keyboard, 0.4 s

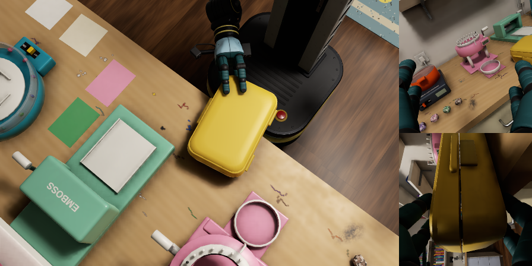R 59 864 357, 9 5 -100, -1 100 5, 71, tips 19 -42 131, 19 45 131, -19 46 131, -19 -45 131. L 422 678 190, -87 7 -49, -42 43 80, 112, tips 19 66 131, 19 -66 131, -19 -66 131, -19 66 131. Camera 902, -2 96 29, 100 2 0

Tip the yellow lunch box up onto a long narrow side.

R> a1 r3 w1 q1 j1 x18 thumb 0 20 -5 index 0 -30 -10 middle 0 -29 -9 ring 0 29 -9
